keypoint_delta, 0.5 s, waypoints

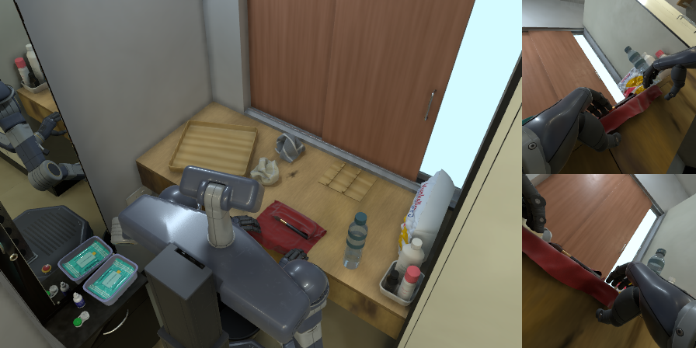R 108 1454 971, 56 47 68, 29 -88 37, 56, tips 15 11 124, 21 82 126, 4 82 126, -13 82 121, -28 85 109. L -47 1449 1083, 86 49 10, -49 87 -6, 48, tips 15 -15 124, 21 -78 125, 4 -78 125, -13 -79 122, -27 -81 109. Base. Camera 2235, -1 72 70, 100 1 0

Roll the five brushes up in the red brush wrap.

R507497509501496502498504499t500504500i500498500m500498500r500496500l500495500 L506497510502497501498504501t500499500i500502500m500503500r500506499l500505500 B500500500
